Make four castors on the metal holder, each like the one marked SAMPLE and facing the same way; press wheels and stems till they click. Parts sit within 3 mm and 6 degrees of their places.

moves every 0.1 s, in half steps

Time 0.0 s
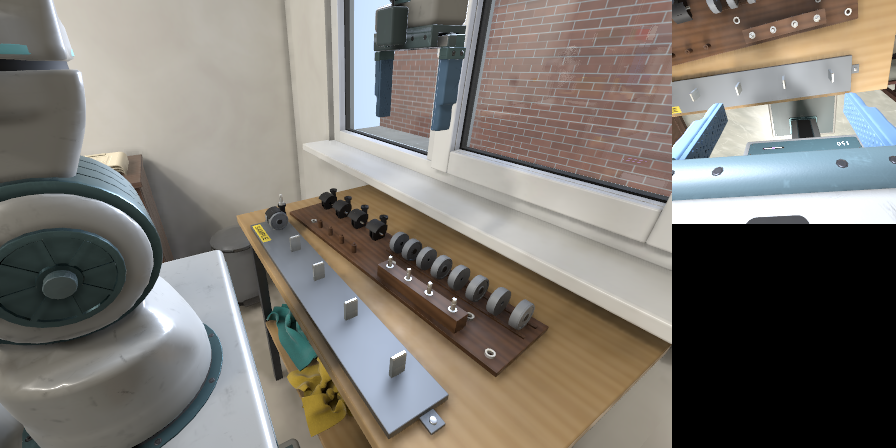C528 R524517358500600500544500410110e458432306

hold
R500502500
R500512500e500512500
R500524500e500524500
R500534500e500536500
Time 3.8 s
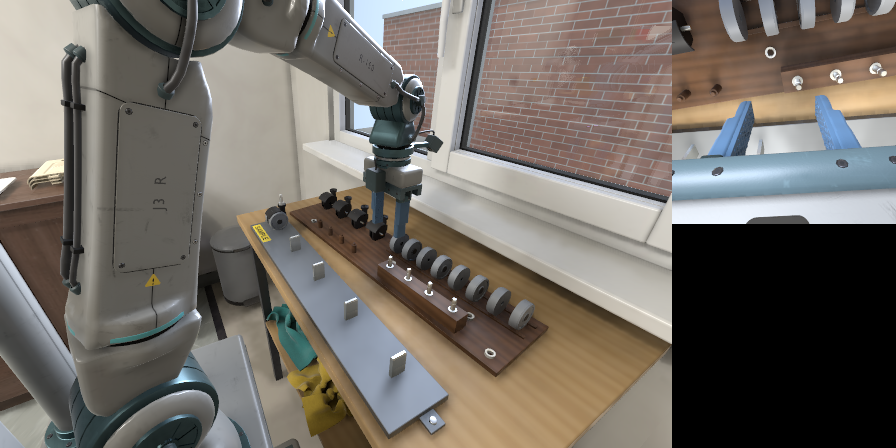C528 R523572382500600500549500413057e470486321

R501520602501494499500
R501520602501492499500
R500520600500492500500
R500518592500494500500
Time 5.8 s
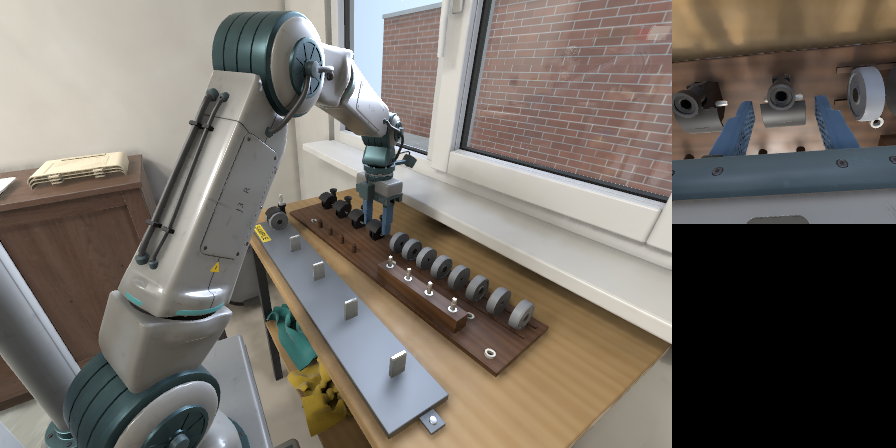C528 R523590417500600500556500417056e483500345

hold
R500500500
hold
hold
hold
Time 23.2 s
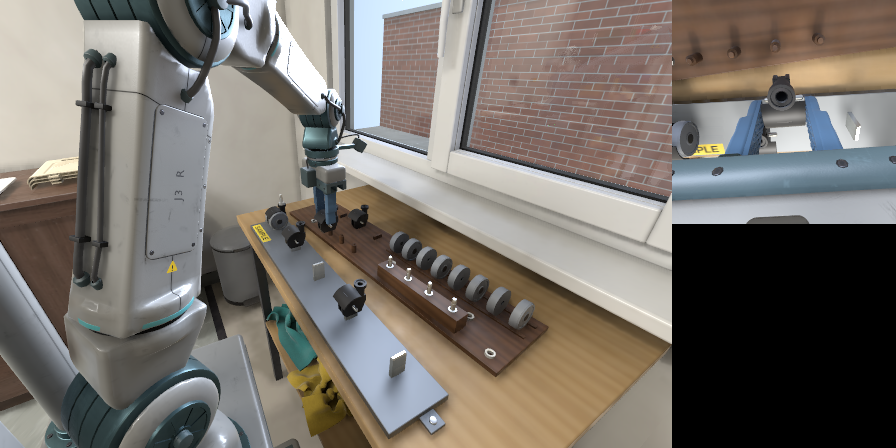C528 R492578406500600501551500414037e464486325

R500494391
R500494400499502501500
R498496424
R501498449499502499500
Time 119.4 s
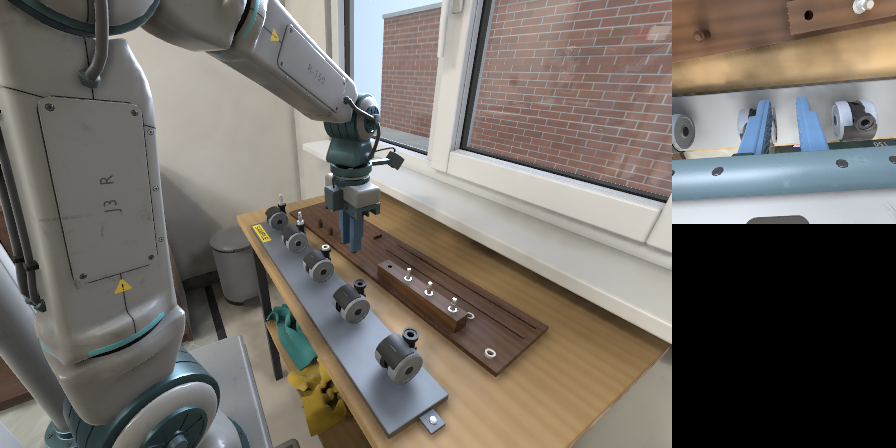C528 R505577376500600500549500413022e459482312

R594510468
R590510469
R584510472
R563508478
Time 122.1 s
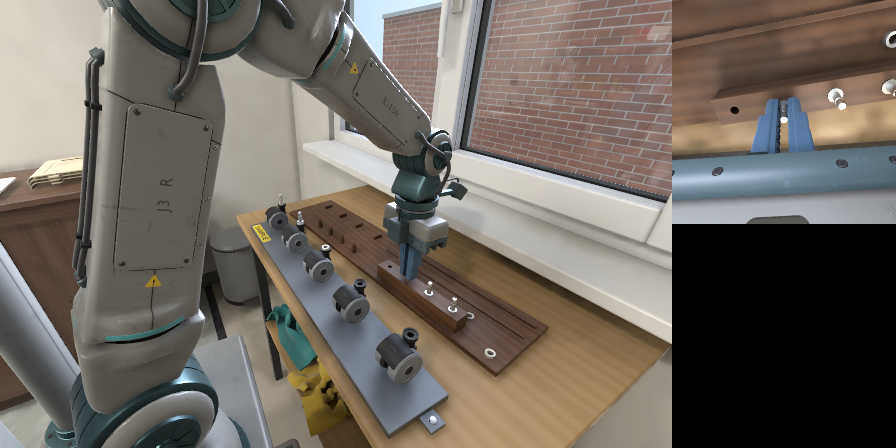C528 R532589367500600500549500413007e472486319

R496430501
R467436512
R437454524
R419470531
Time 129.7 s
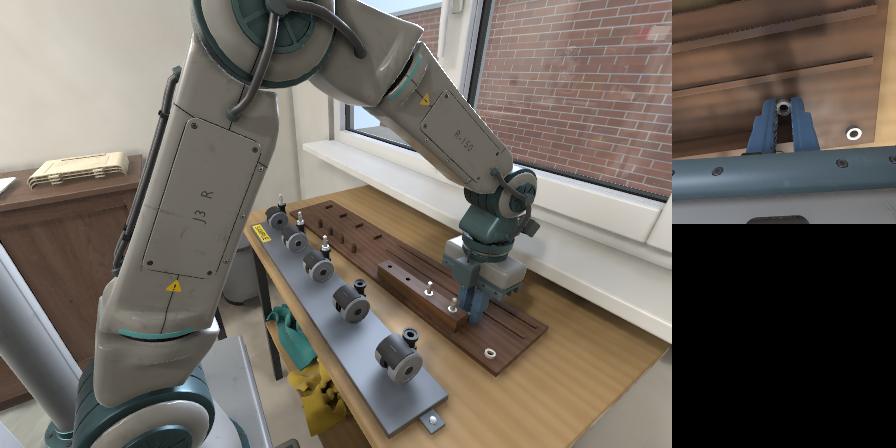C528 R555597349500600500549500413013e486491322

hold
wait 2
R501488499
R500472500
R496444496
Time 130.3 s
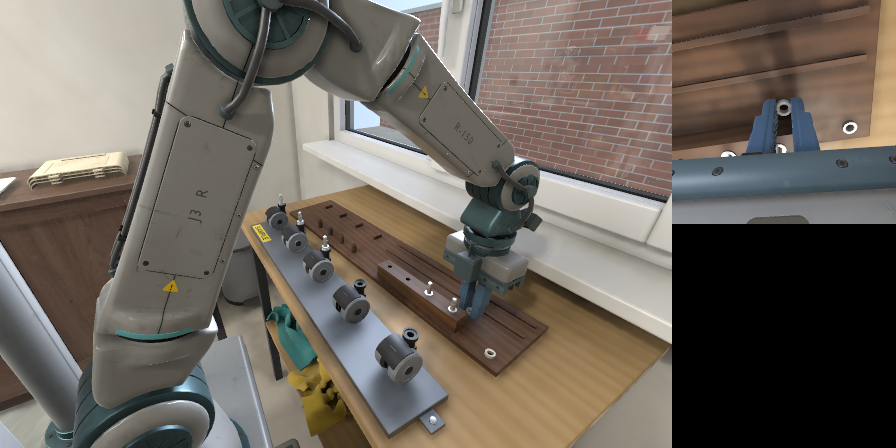C528 R555593349500600500549500413013e485491321

R486422488
R465418473
R443430458
R426456444
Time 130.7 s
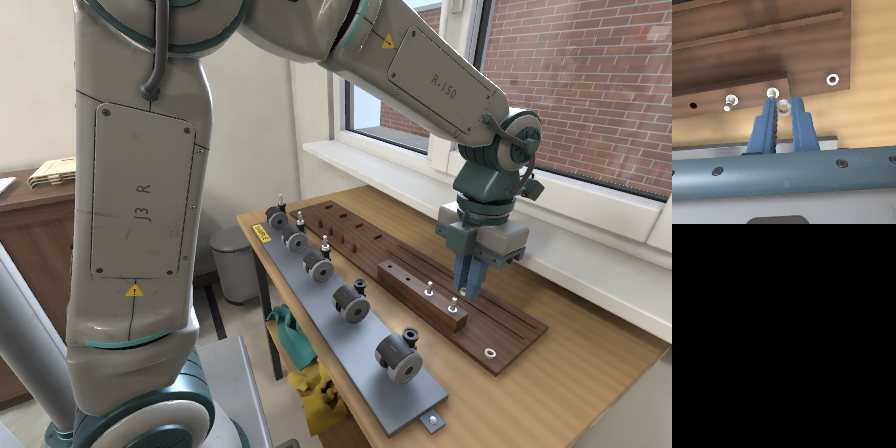C528 R547578343501600500549500413013e474485313

R416476436
R415488435
R420490438
R440494452
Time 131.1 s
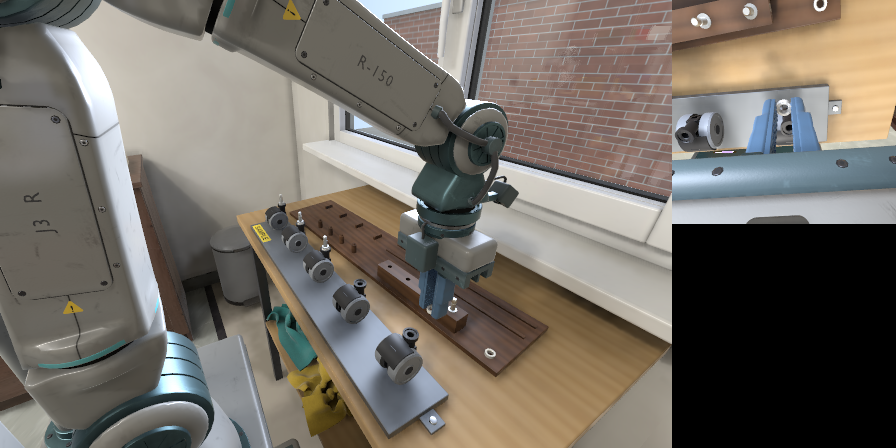C528 R530575329501600500549500413013e456481301

R459498470
R480500486
hold
hold
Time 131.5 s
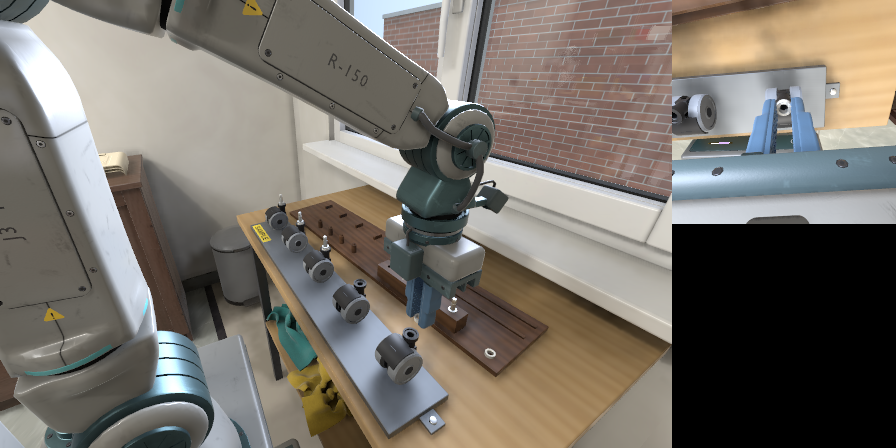C528 R526575326500600500549500413013e451481298

hold
R490510496
R482518493
R485520493
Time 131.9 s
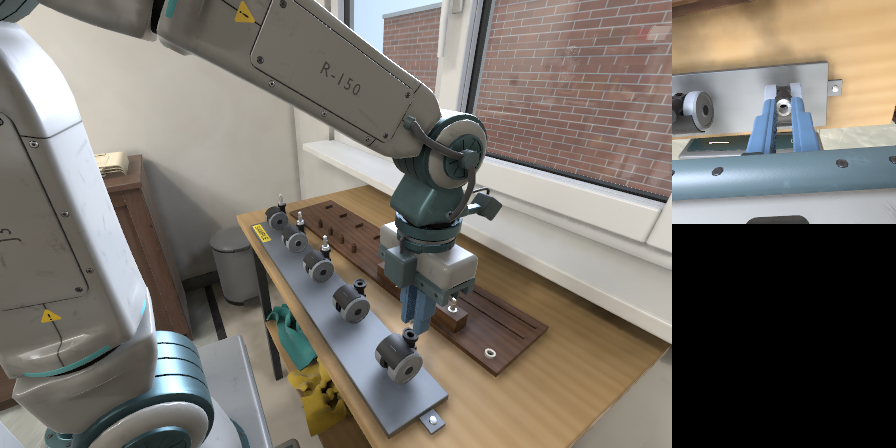C528 R525577326500600500549500413013e450481297

R493518498
R500514500
R500510500
R500506500
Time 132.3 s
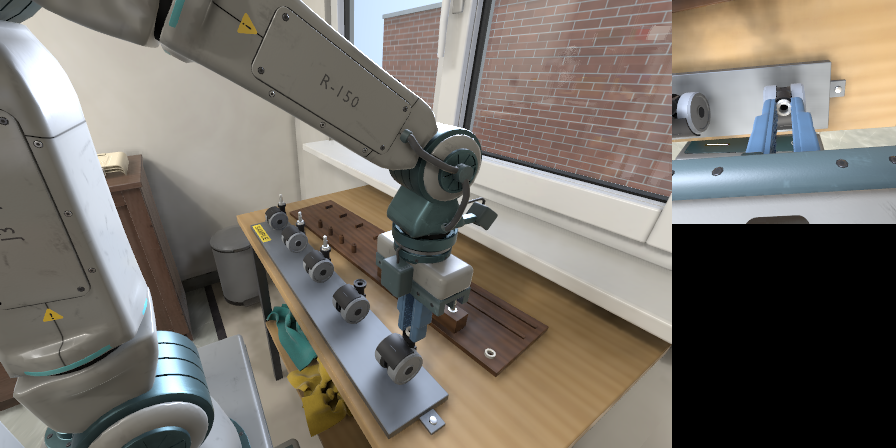C528 R524580325500600500549500413013e451481298

R500504500500500500510
R500502500
hold
hold
R500492500
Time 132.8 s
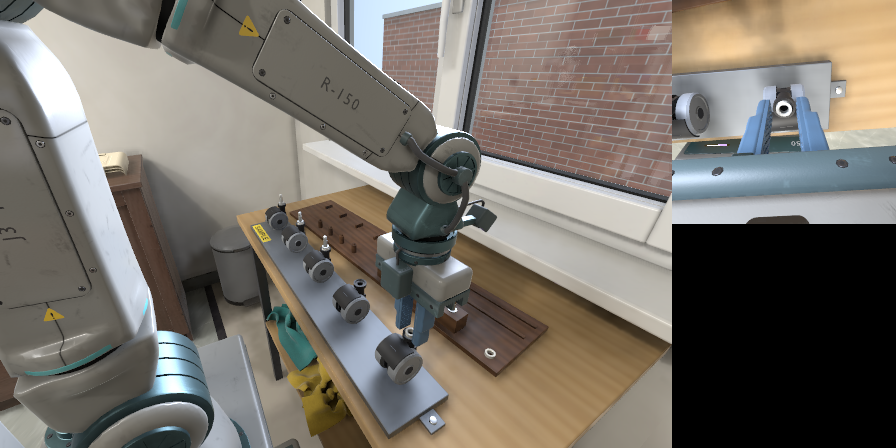C528 R524581325500600500549500413023e451481298

R504484504
R522482520
R545486540
R564496558
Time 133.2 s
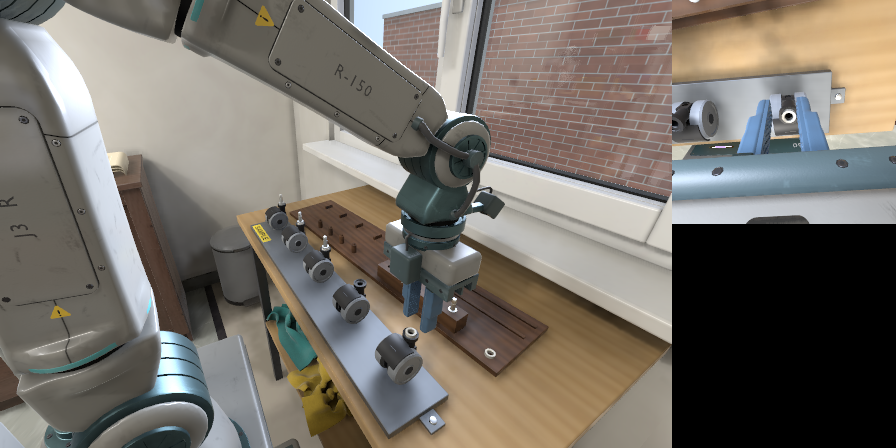C528 R528577330500600500549500413023e454481300

R570504563
R570512563
R564512558
R549510545
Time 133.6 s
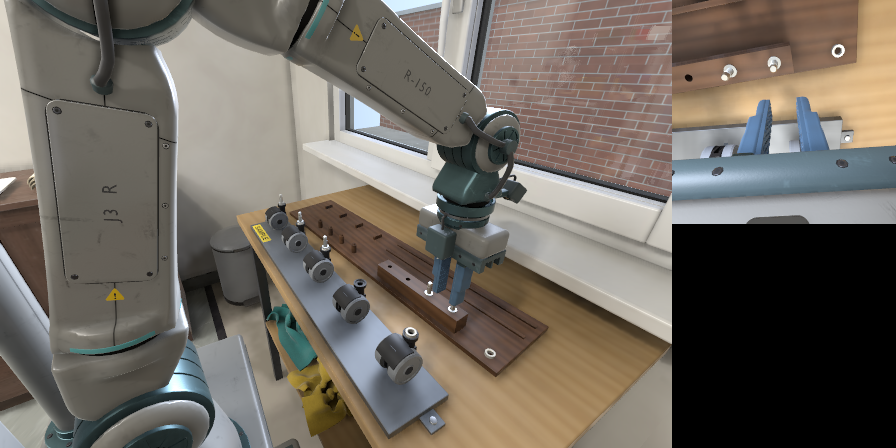C528 R542579343500600499549500413023e469484311

R531506529
R515502513
hold
hold
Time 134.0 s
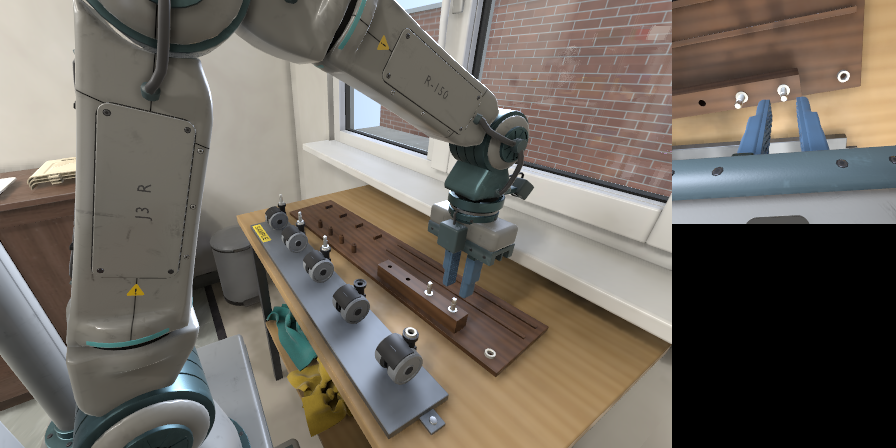C528 R546580347500600500549500413023e473485314

hold
R500518500
R500538500
R500546500
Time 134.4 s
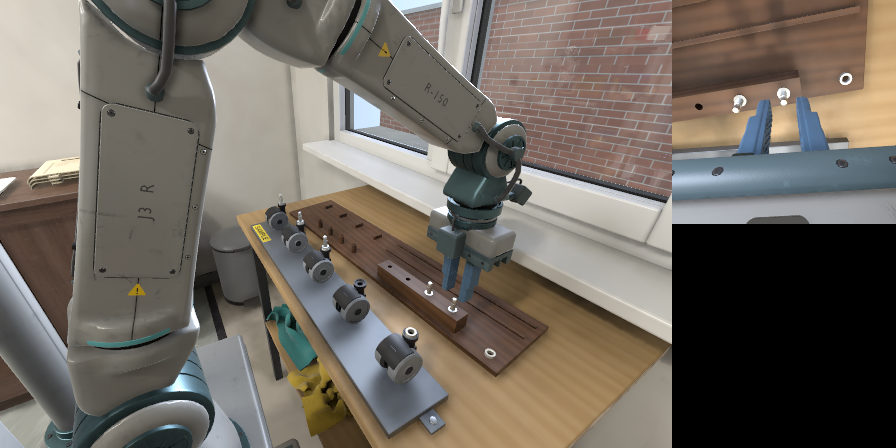C528 R546583347500600500549500413023e475486314

R500540500
R500528500
R499518499
hold
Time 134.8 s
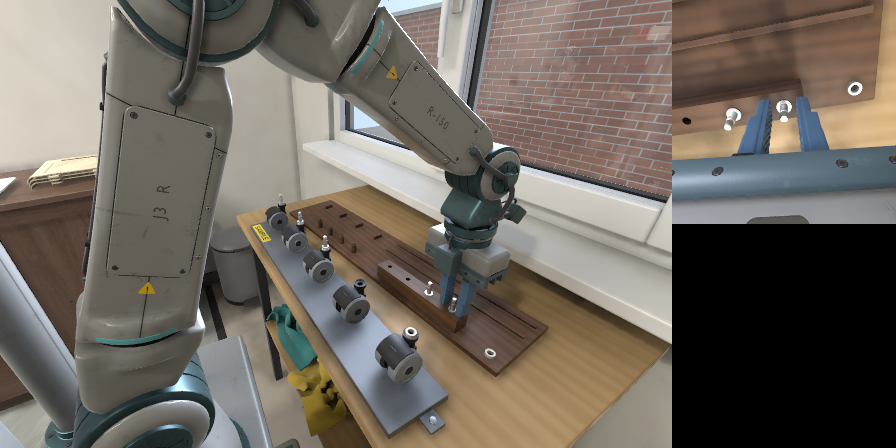C528 R546590347500600500549500413023e477487316

R500502500
R500500500500500500477
hold
hold
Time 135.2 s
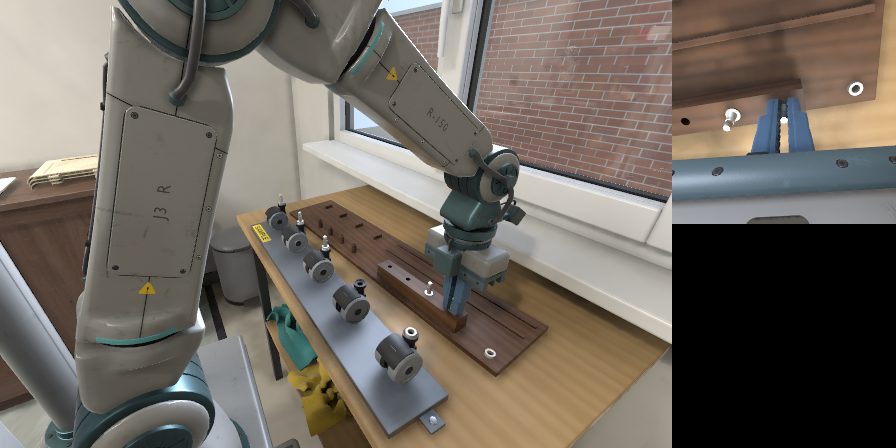C528 R546590347500600500549500413007e477487316

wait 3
R500488500
R500472500
R500446500
R497430497
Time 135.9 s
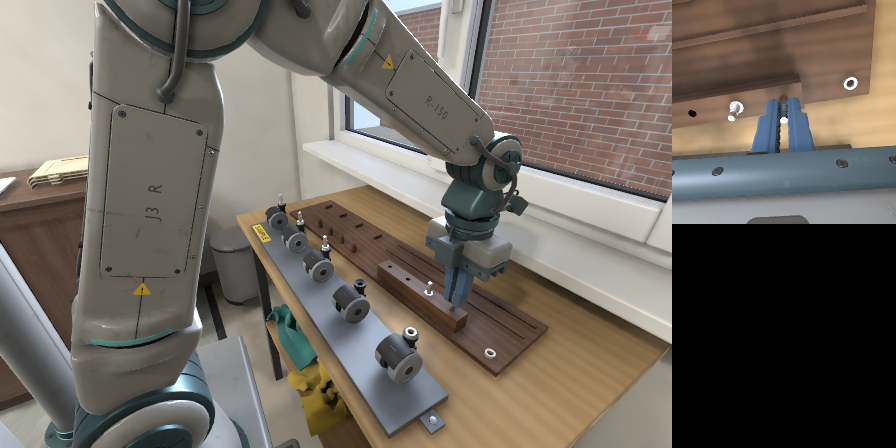C528 R546584347500600500549500413007e475486314

R476434478
R453450454
R439464440
R437472438
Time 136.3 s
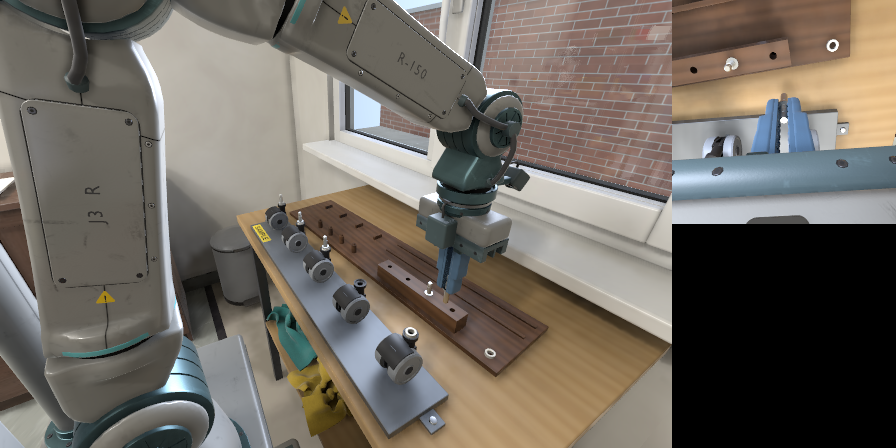C528 R538573339501600500549500413007e463482306

R439478442
R444480448
R460486461
R474492476
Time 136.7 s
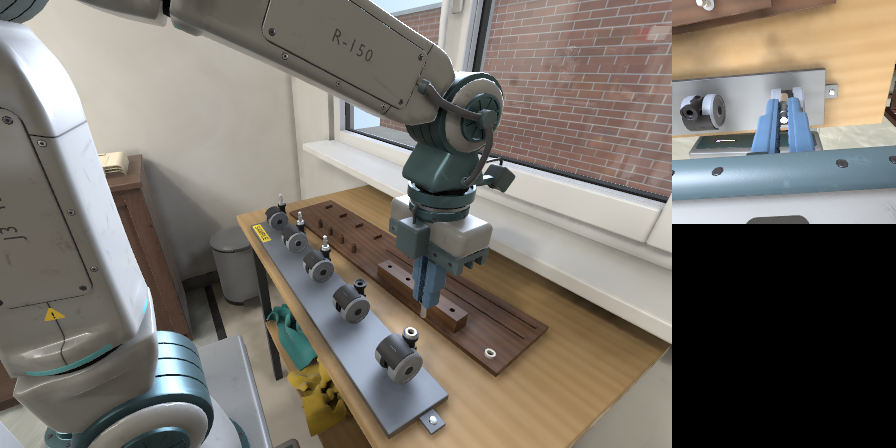C528 R527569328501600500549500413007e450481298

hold
R496498496
hold
hold
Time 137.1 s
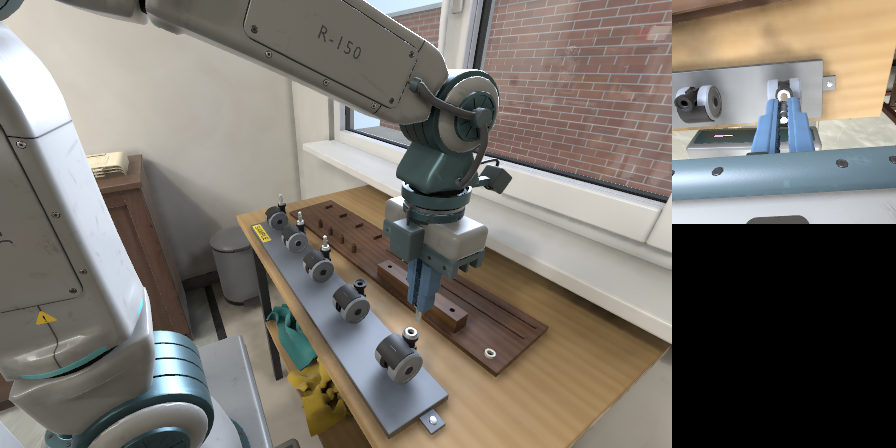C528 R526569326500600500549500413007e448481296

R496504499
R493506496
R490508496
R490508496
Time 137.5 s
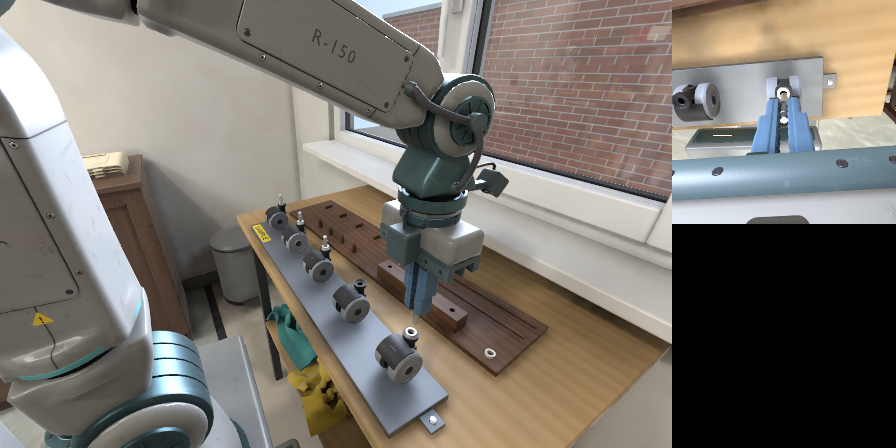C528 R524570326500600500549500413007e447481296

R494512497
R499514499
R500518500
R500522500
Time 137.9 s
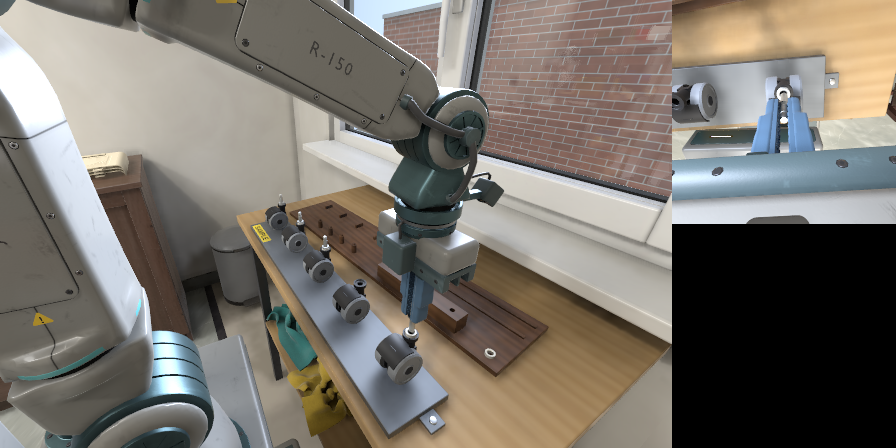C528 R524573325500600500549500413007e448481296

R500528500
R500536500
R500534500
R500528500
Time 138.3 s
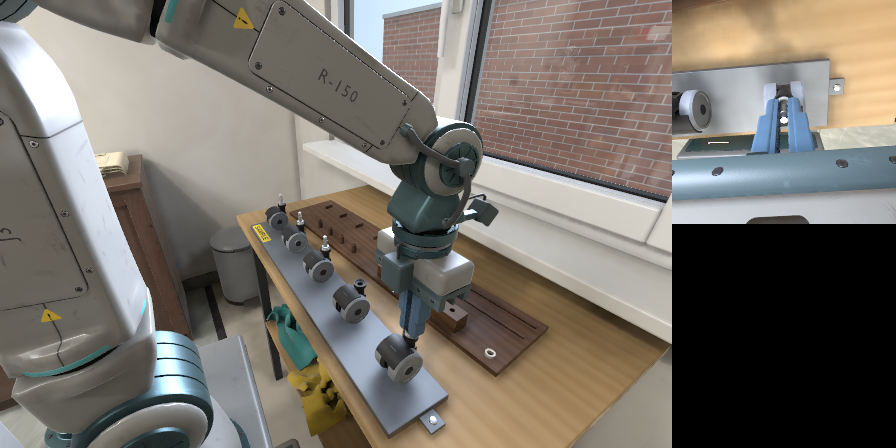C528 R524579325500600500549500413007e450481298

R499518499
R499516499
R499504499
R499492499
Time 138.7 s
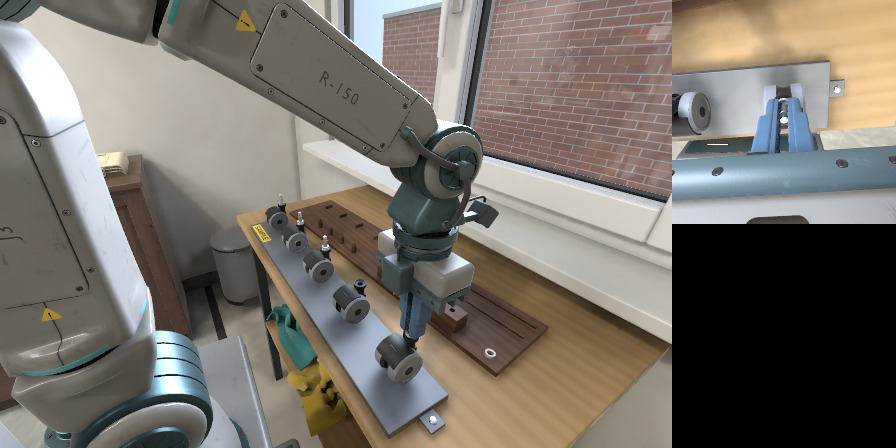C528 R524579325500600500549500413007e450481298

R499490499
hold
hold
hold
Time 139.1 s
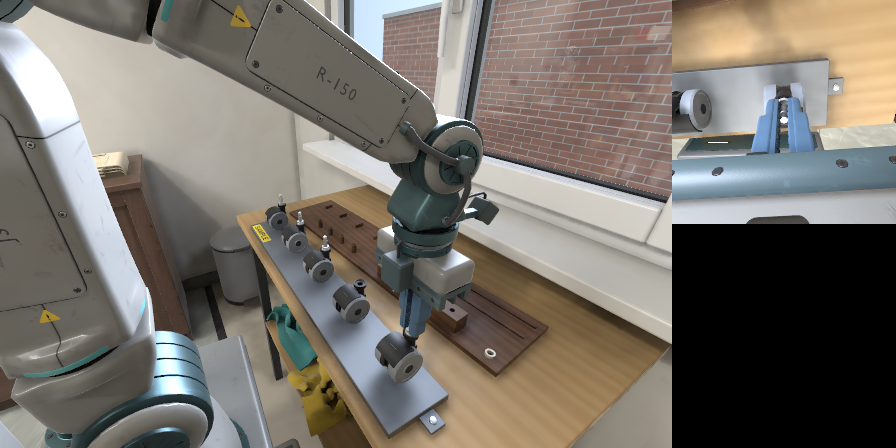C528 R524578325500600500549500413007e450481297

R500504500
R500508500500500500513
hold
hold
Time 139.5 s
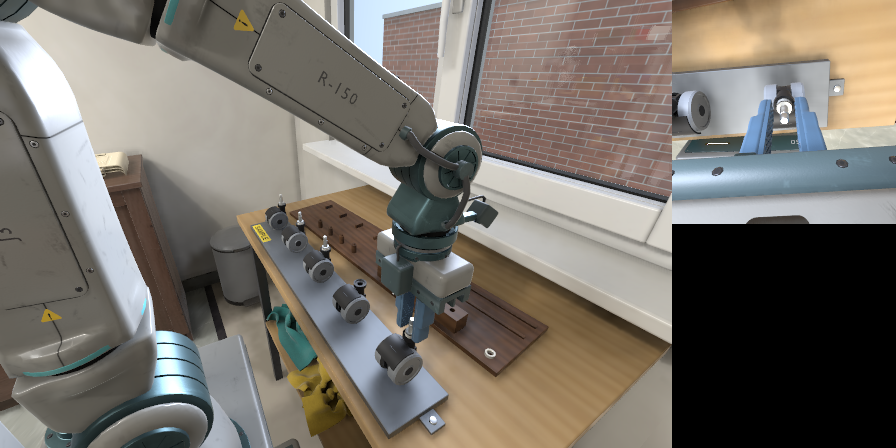C528 R524579325500600500549500413020e450481297

R500500500
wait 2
R500496500
R500488500
R500478500
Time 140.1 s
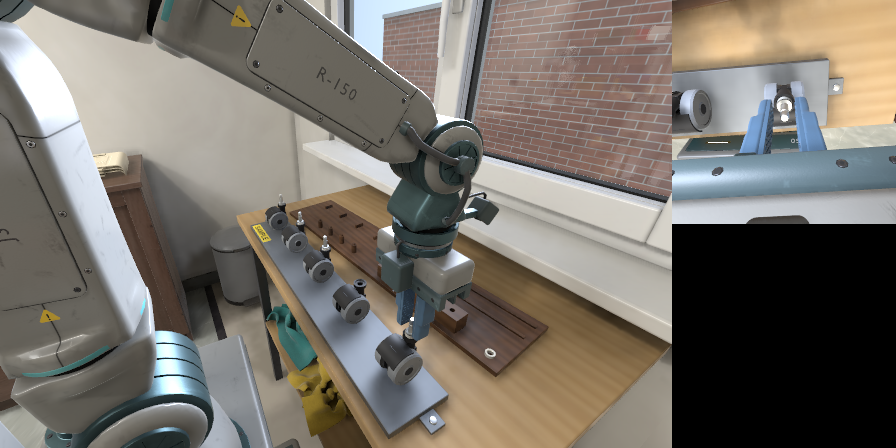C528 R524577325500600500549500413020e450481297

R507470502500500500507
R540468506
R578476511
R600506514
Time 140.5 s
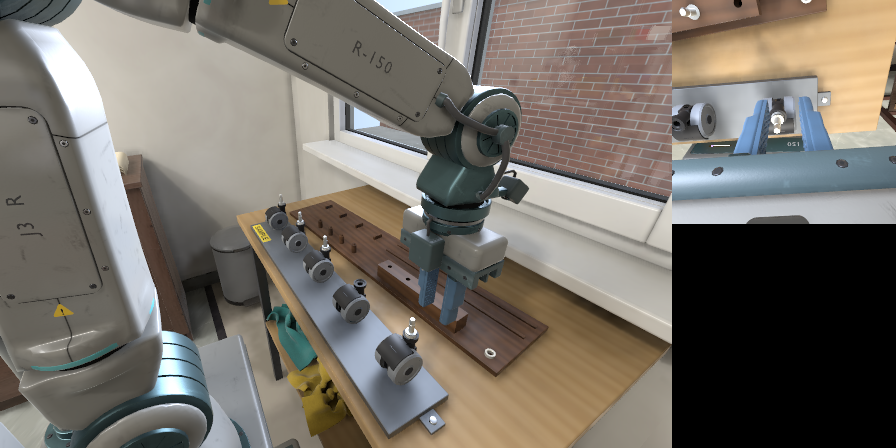C528 R534572327500600500549500413027e454481300

R602536513
R595558511
R583564511
R559554509
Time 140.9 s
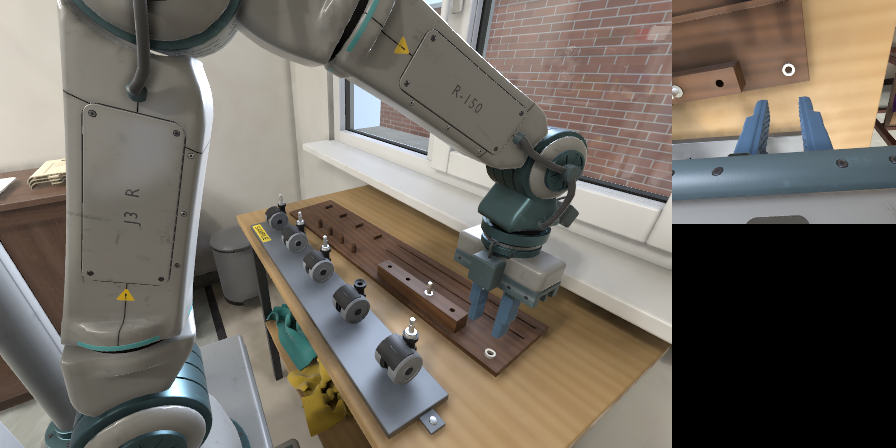C528 R553583330499600500549500413027e475485310

R537538503
R517520500
hold
hold
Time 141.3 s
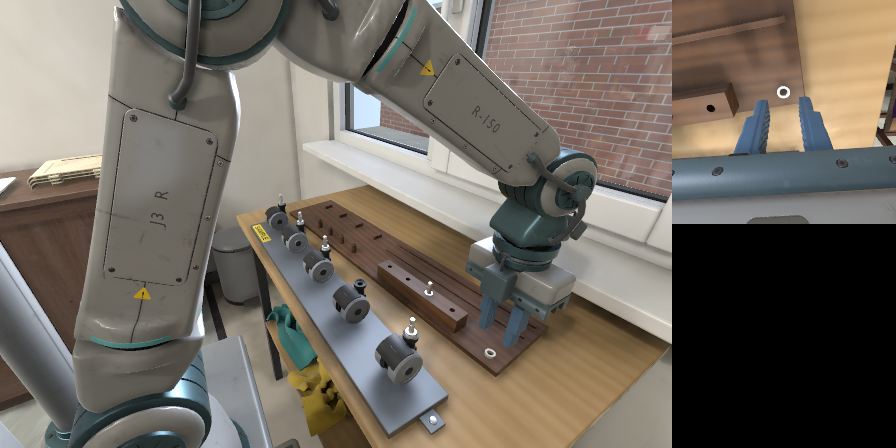C528 R556587330500600500549500413027e480487313

hold
R499520501
R499538501
R499546501
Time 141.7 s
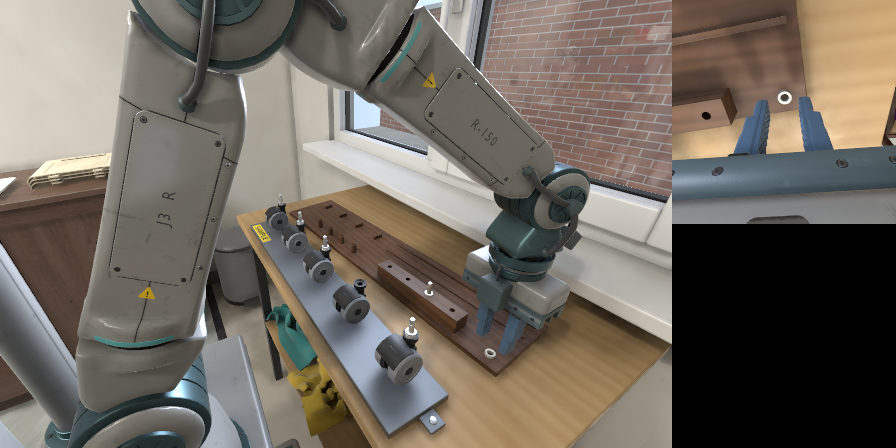C528 R556592331500600500549500413027e482488314

R499538499
R499528499
R500518500
hold
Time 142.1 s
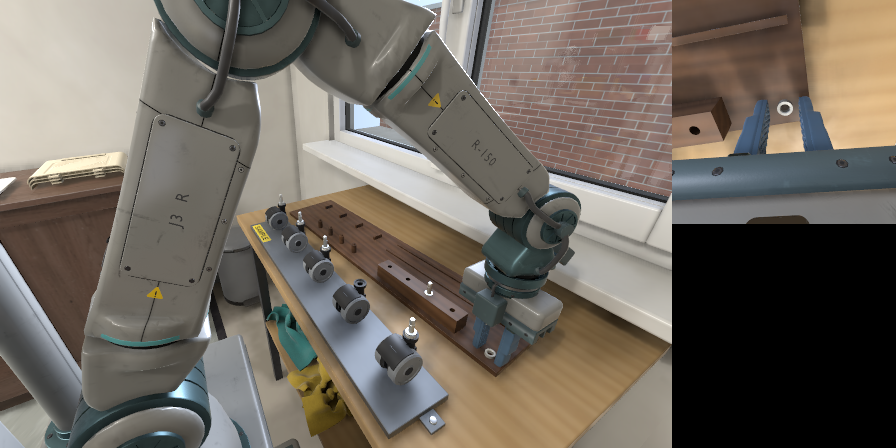C528 R556597331500600500549500413027e485489315

hold
R500500500500500500473
hold
hold
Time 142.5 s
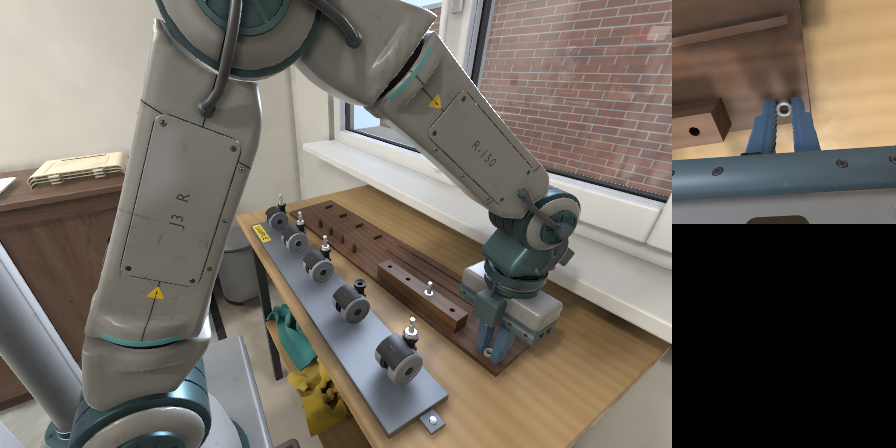C528 R556598331500600500549500413013e485489315

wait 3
R500488500
R496476501
R471464514
R447458529
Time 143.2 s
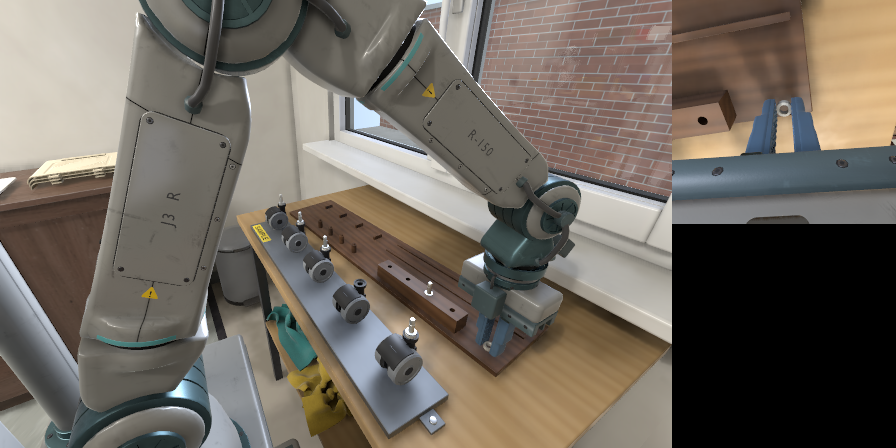C528 R554593332500600500549500413013e481488314

R427458540
R419462543
R416466545
R414466547
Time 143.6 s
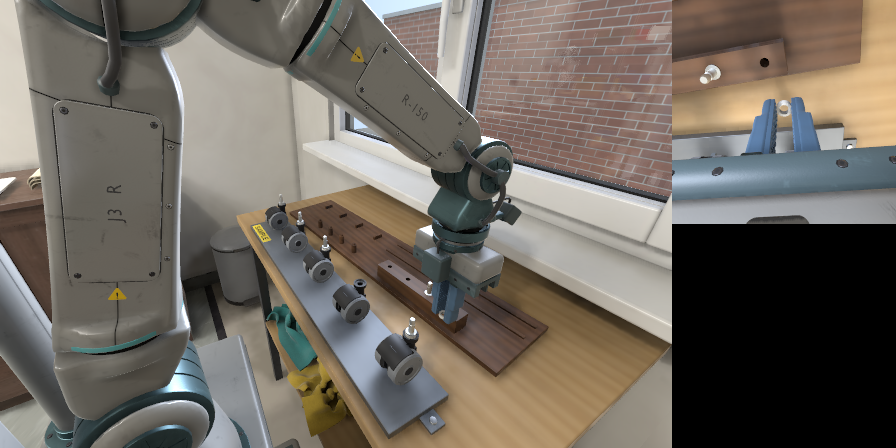C528 R537585340501600500549500413013e467483309

R414468547
R416468545
R420468544
R426470541
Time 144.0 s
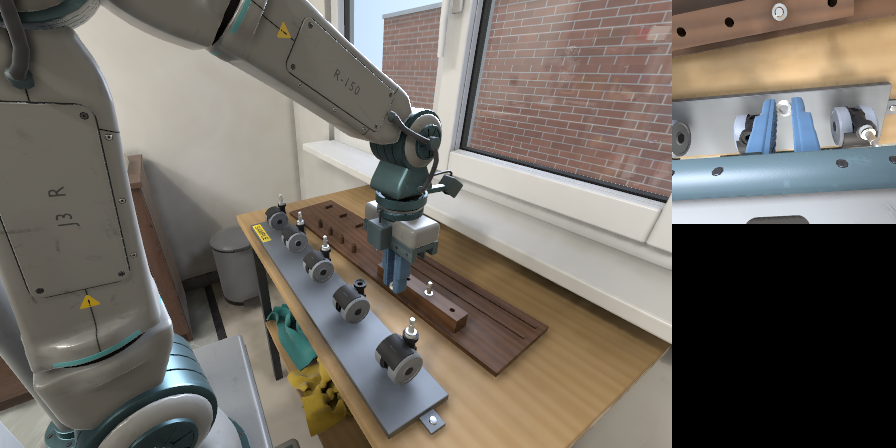C528 R520578349501600500549499413013e455481303

R443478530
R463488519
R483494508
hold
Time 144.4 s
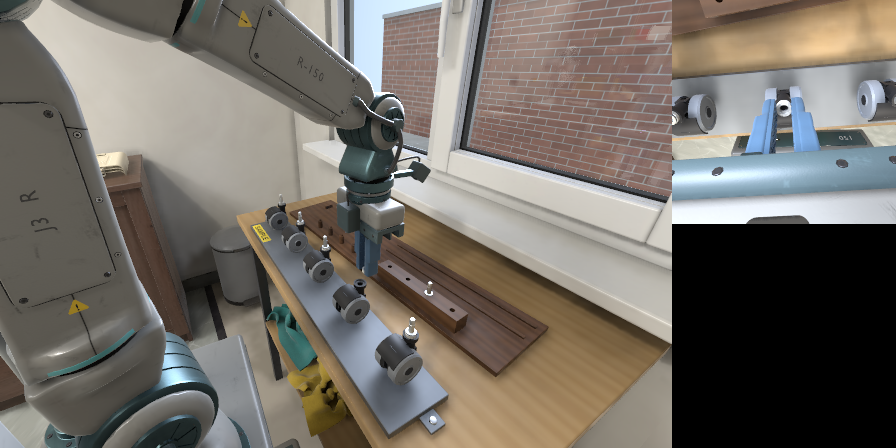C528 R511575354500600500549500413013e451481300

hold
hold
R492512497
R483522491
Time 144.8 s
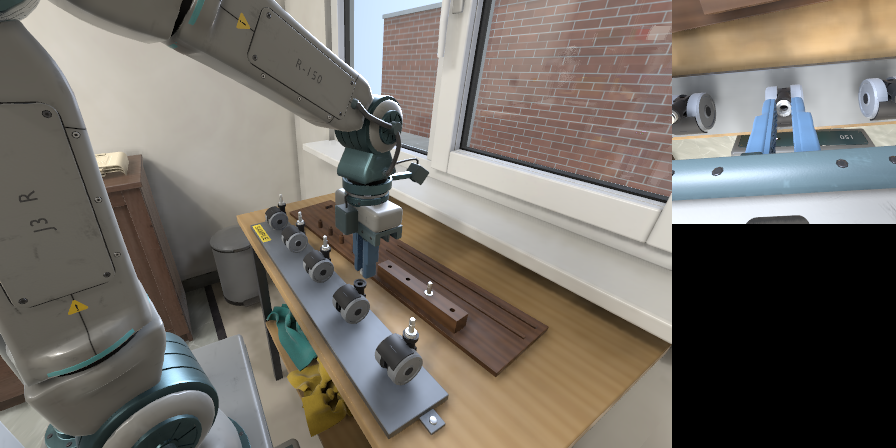C528 R510577353500600500549500413013e450481300

R486522494
R494516497
R500512500
R500510500
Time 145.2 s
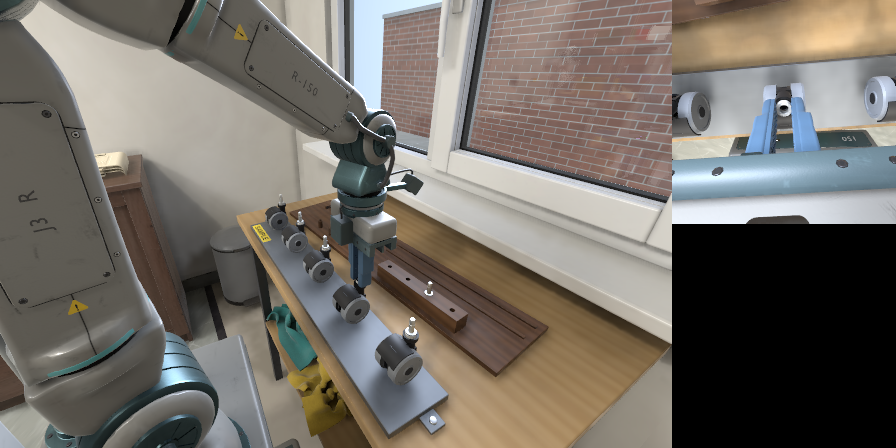C528 R508580352500600500549500413013e450481300

R500508500
R500506500500500500510
R500502500500500500509
hold
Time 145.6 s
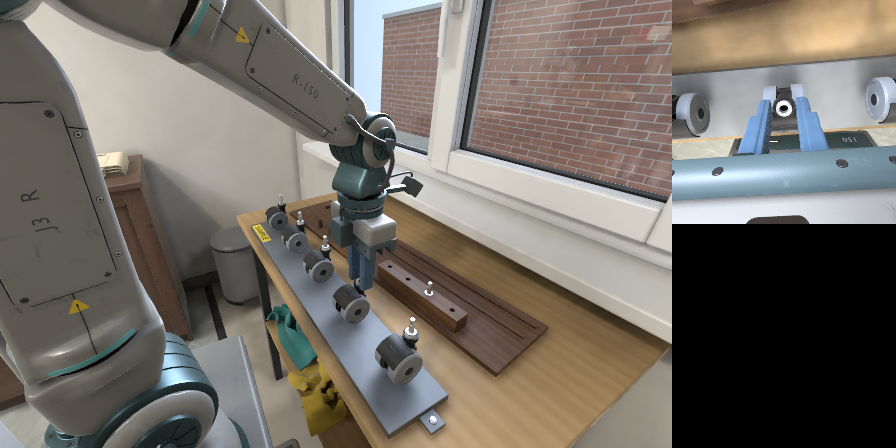C528 R508580352500600500549500413022e451481300

R500502500
hold
hold
R500492500
R506484500
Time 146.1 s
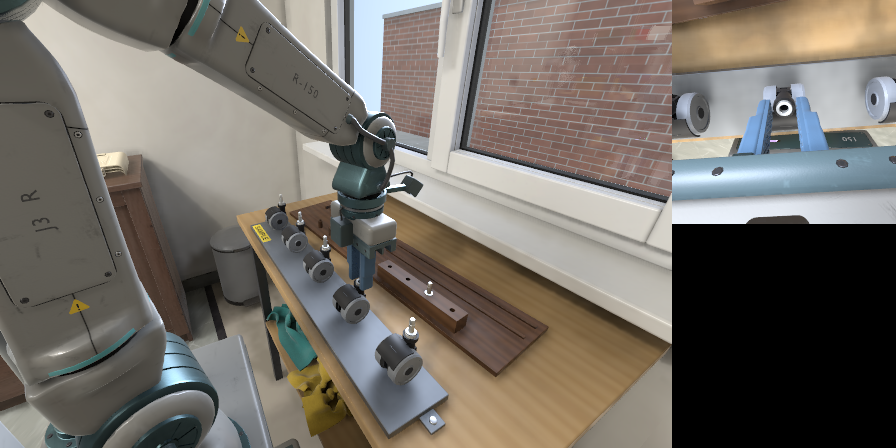C528 R508580353500600500549500413022e451481300

R531480503
R561484508
R586496511
R595504511
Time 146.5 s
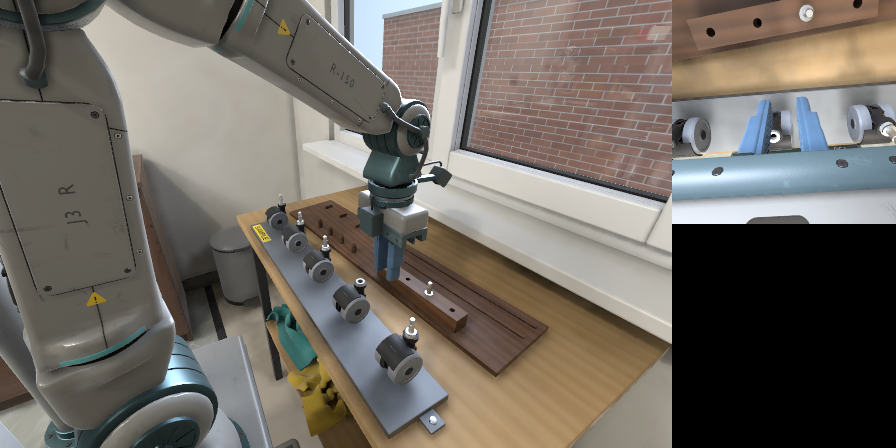C528 R522577355500600500549500413022e457481305

R595510511
R588512510
R566510508
R544506505
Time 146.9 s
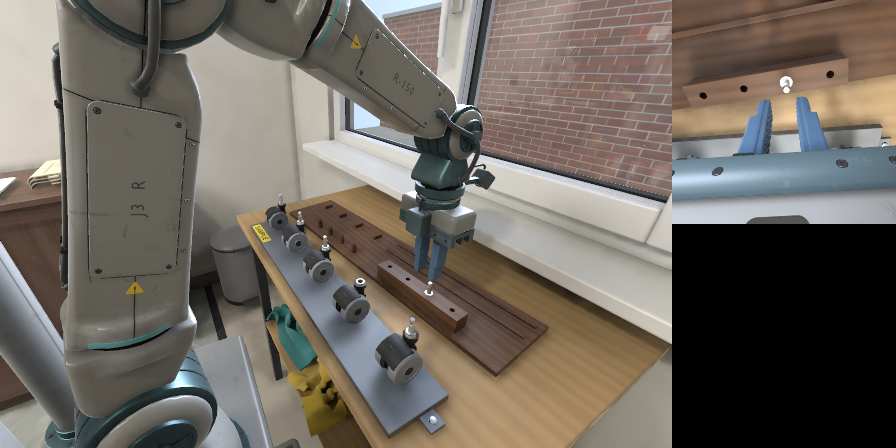C528 R538580357499600500549500413022e470484314

R520502503
hold
hold
hold
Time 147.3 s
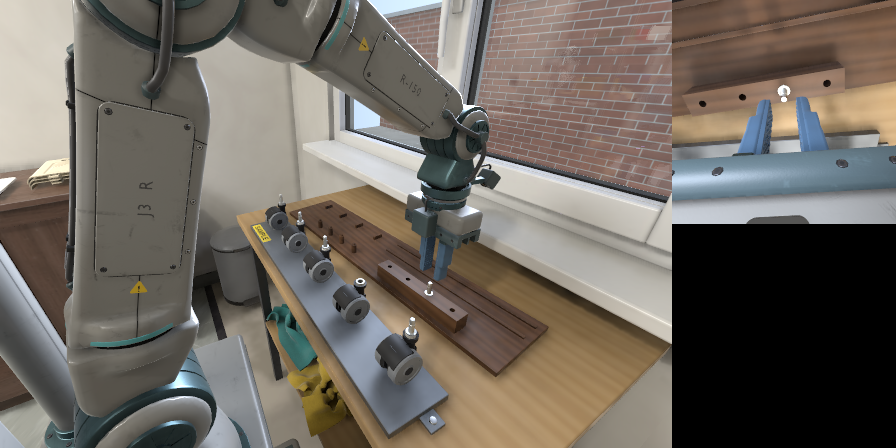C528 R539580357500600500549500413022e471485315

R499518499
R499536499
R499546499
R499540501
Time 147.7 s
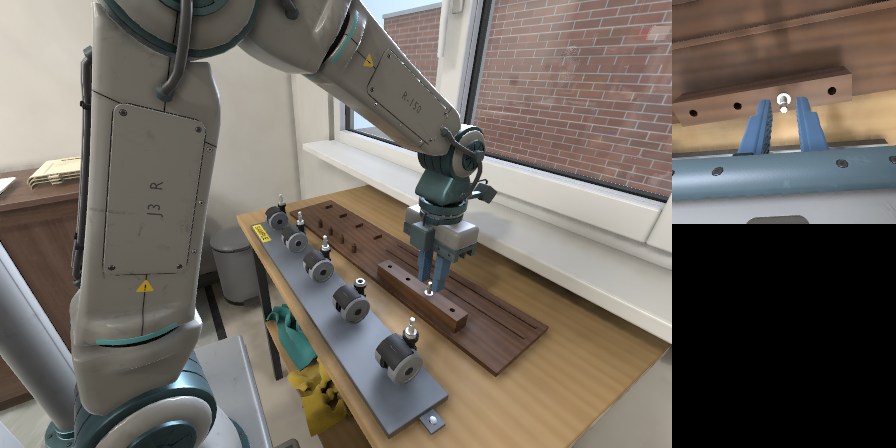C528 R539586357500600500549500413022e473486316

R497528500
R500516500
hold
hold
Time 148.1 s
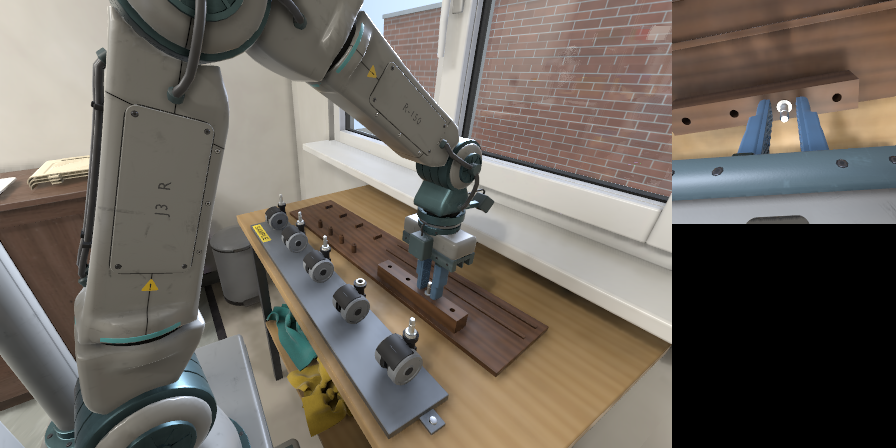C528 R539590357500600500549500413022e475486318

R500500500500500500478
hold
hold
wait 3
R500488500
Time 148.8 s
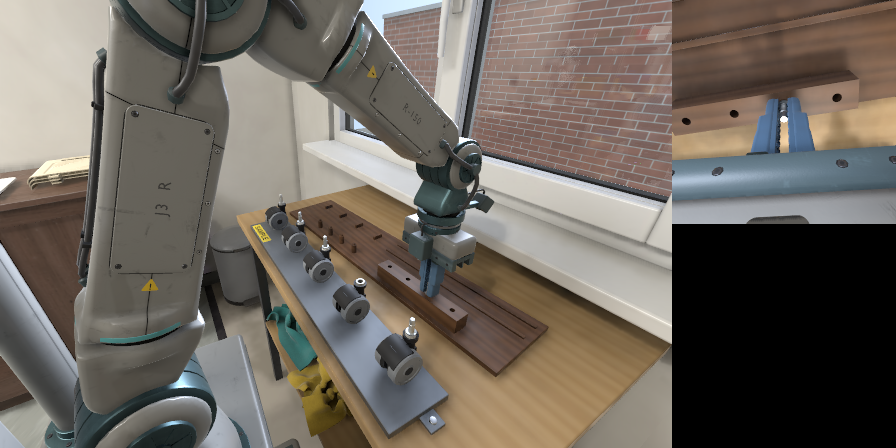C528 R539590357500600500549500413007e475486318

R500472500
R499448499
R496430499
R466432497
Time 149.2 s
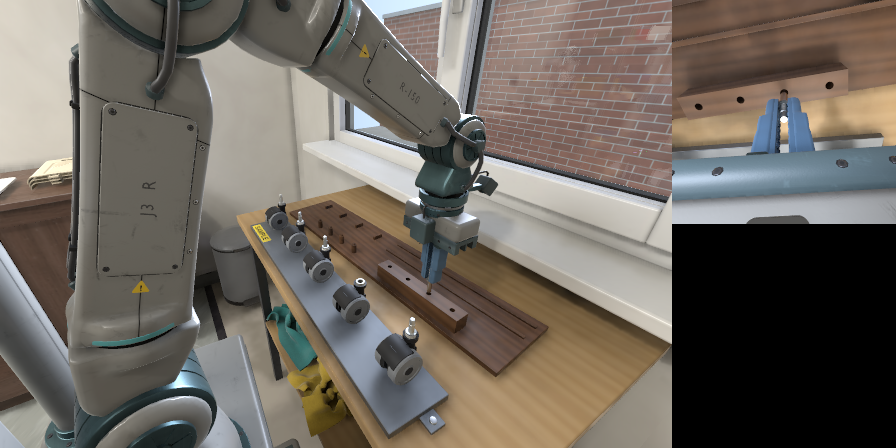C528 R539580357500600500549500413007e471485315

R436448495
R415464490
R412472490
R414478492
